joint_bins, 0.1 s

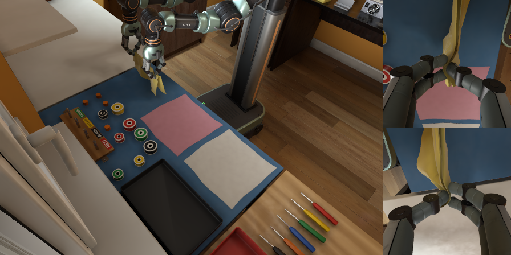R joints 45 -15 58 -11 -103 8, 631 -107 131, 3 0 -100, 100 0 3, 0, tips 0 -6 142, 12 8 145, -12 8 144. L joints 47 -16 54 -11 -101 10, 635 86 132, 2 -1 -100, -100 0 -2, 0, tips 0 7 142, 12 -6 145, -12 -6 144. Torso joints 706. Base. Camera 1045 859 837, -40 -49 -77, -81 58 5

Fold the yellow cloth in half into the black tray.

131 128 129 129 125 128 0 128 128 128 128 128 128 128 128 128 131 128 128 128 125 128 0 128 128 128 128 128 128 128 128 128 128 128 128 128
